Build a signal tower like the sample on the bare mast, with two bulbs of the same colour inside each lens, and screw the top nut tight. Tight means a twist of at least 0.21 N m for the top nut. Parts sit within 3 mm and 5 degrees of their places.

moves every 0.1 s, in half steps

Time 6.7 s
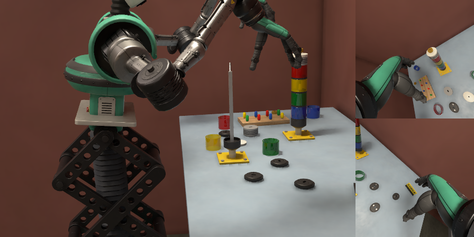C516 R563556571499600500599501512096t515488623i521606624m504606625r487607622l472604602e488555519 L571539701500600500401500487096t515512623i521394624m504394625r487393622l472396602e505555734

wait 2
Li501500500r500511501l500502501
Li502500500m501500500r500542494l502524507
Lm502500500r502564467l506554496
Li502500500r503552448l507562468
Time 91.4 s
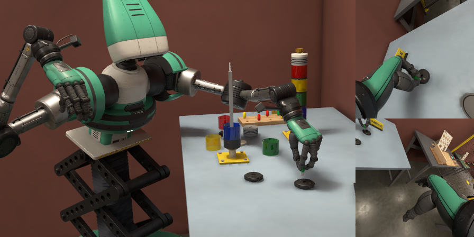C516 R428576549500600501573501431096t515488623i521606624m504606625r487607622l472604602e364597572 L583630573500600500453500588003t515464624i524450625m506442625r490457556l478458551e548599674

L493504497501500496500
L485510493502500491500e502498501
L482512493503500490500
L487510494503500490500
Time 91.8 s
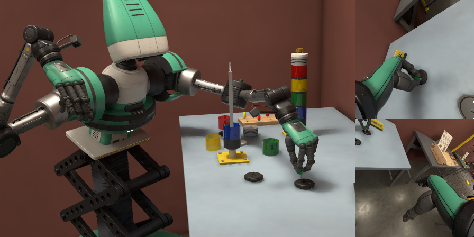C516 R428576549500600501573501431096t515488623i521606624m504606625r487607622l472604602e364597572 L580632572505600501453501588003t515464624i524450625m506442625r490457556l478458551e548599674

L493508497
L497506497
L502504501
L502504501i499501500m499507497
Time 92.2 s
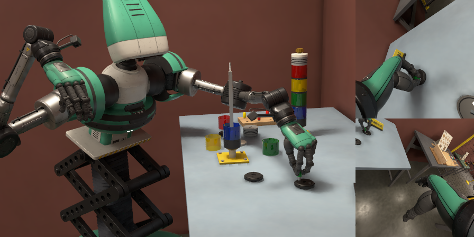C516 R428576549500600501573501431096t515488623i521606624m504606625r487607622l472604602e364597572 L580633571507600502453502588003t515464624i524450625m506442625r490457556l478458551e547599674

hold
L501502498
L500504500
L500504500t500495499i500501499m500504498r500500501
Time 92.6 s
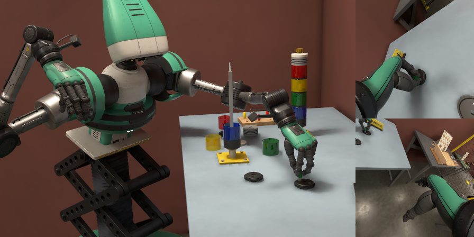C516 R428576549500600501573501431096t515488623i521606624m504606625r487607622l472604602e364597572 L580634571507600502453502588003t515464624i523449626m506443625r490457556l478458551e547600674

Ll501501501
L500500500r500501502
Lt499495499l501501501
hold
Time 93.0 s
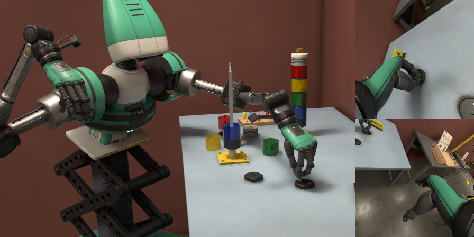C516 R428576549500600501573501431096t515488623i521606624m504606625r487607622l472604602e364597572 L580634571507600502453502588004t514464624i524449625m506442625r490458558l479459552e547600674

hold
L500506500
L500510500
L500510500
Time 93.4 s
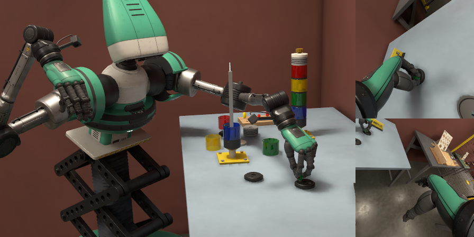C516 R428576549500600501573501431096t515488623i521606624m504606625r487607622l472604602e364597572 L580636571507600502453502588004t514465625i524449625m506442625r490458558l479459552e547600674

hold
L499500502
hold
hold
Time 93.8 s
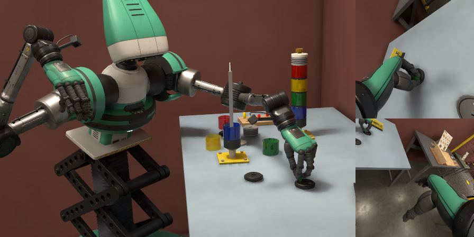C516 R428576549500600501573501431096t515488623i521606624m504606625r487607622l472604602e364597572 L580636571507600502453502588004t514465625i524449625m506442625r490458558l479459552e547601674

Lt500497499m500502499
L500500500500498500500t501500500i500499500m500500501
Lt500501500m500499500
L500500500500500500500t500502500i500498500m500498500
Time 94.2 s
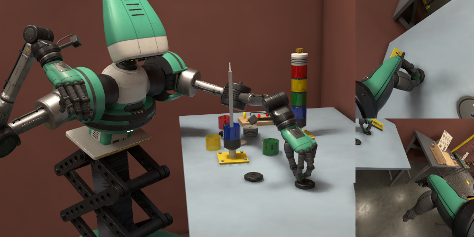C516 R428576549500600501573501431096t515488623i521606624m504606625r487607622l472604602e364597572 L580636571507600502452502588006t514466625i524448625m506441625r490458558l479459552e547601674

Lt500503500i500497500m500498499
Lt500503500i500496500m500497500
Lt500508500i500487500m500492500r500500502l500501502
L500496500t500512500i500484500m500487500r500500504l500501504
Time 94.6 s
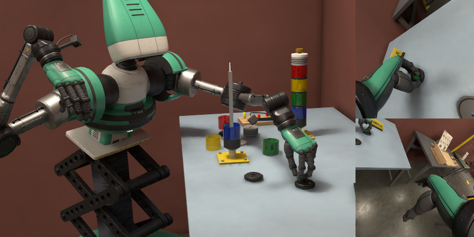C516 R428576549500600501573501431096t515488623i521606624m504606625r487607622l472604602e364597572 L580636571507600502452502588018t514471625i524440625m506435625r490458559l478460553e547601674

L500486500t501513500i500482500m500486500r500501504l500501503
L500468503500502500500i500488500m501491500r500500503
L501440514m501497500r500500502l500500502
L505418532500504500500t500501500r500500502
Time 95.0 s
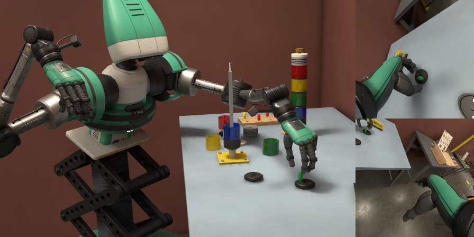C516 R428576549500600501573501431096t515488623i521606624m504606625r487607622l472604602e364597572 L580628573507600502453502588042t515482625i524425625m507424625r490458563l478460557e548599675

L509424562500508500500r500500502
L512442587500512503500r500500502l501500502
L515456602500512503500
L515458605500512503500r500501501e528496592
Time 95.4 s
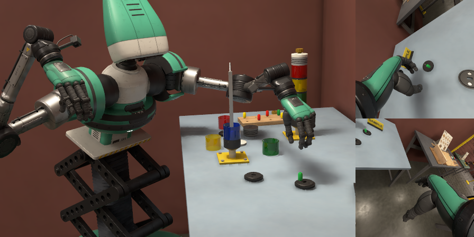C516 R428576549500600501573501431096t515488623i521606624m504606625r487607622l472604602e364598572 L583616590507600501460502592042t515482625i524425625m507425625r490459565l479460559e554597688

L514460604500512503500r500501501l500501501e521492592
L514460604502514504500
L515458605502514504500
L515460605502514504500
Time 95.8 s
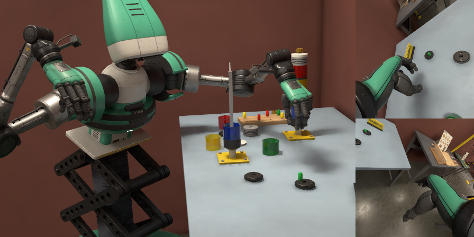C516 R428576549500600501573501431096t515488623i521606624m504606625r487607622l472604602e364597572 L586608611505600500469501595042t515482625i524425625m507425625r490460566l478461560e557596706

L515460605500512503500
L514460604500512503500
L514458604500512503500
L513462598502512504500
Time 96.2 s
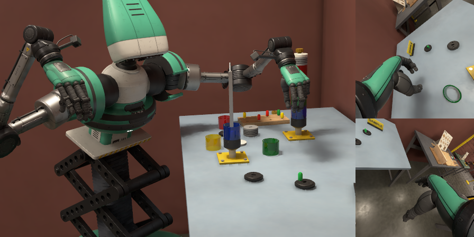C516 R428576549500600501573501431096t515488623i521606624m504606625r487607622l472604602e364597572 L589600632504600500477502597042t515482625i524425625m507425625r490460566l478461560e557594722

L513466585502512504500
L510474570502510501500
L507482549502506501500
L504488534502504501500
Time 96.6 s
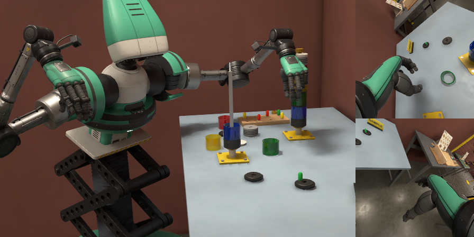C516 R428576550500600501573501431096t515488623i521606624m504606625r487607622l472604602e364597572 L590595644504600500483501598042t515482625i524425625m507425625r490460566l478461560e555591731

L503492518
hold
hold
hold
B499500500
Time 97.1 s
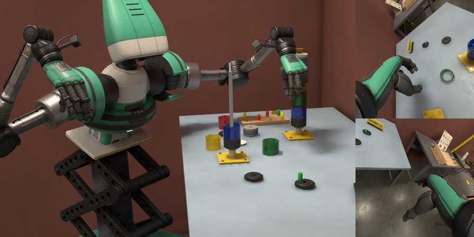C516 R428576549500600501573501431096t515488623i521606624m504606625r487607622l472604602e364597572 L591594646503600500483500599042t515482625i524425625m507425625r490460566l478461560e554591732

B491499500
B476498501
B460496502
B450495502
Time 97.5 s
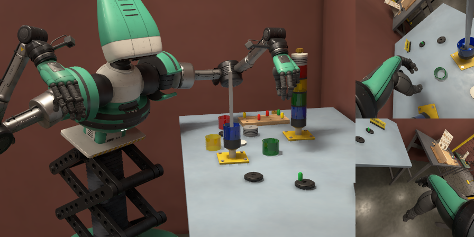C516 R420576556499600501573501432096t515488623i521606624m504606625r487607622l472604602e358597578 L582595653503600500483500599042t515482625i524425625m507425625r490460566l478461560e548591738

B449494502
B456496502
B471497502
hold
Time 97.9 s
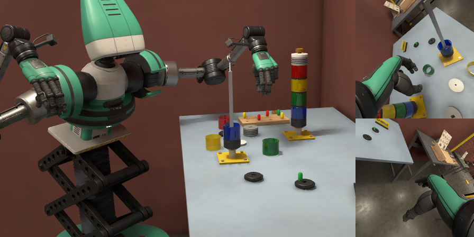C516 R407576566500600501573500432096t515488623i521606624m504606625r487607622l472604602e345598588 L569594664504600500482501598042t515482625i524425625m507425625r490460566l478461560e533591749

hold
L505504494
hold
hold
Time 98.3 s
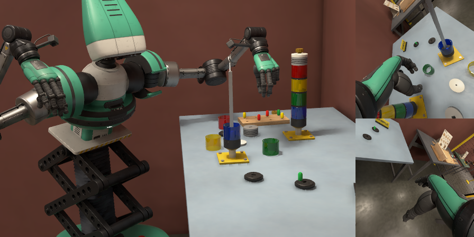C516 R408576566500600501573501432096t515488623i521606624m504606625r487607622l472604602e344597588 L570594663503600500482500598042t515482625i524425625m507425625r490460566l478461560e533591750

hold
hold
L501502518
L500500544500502500500
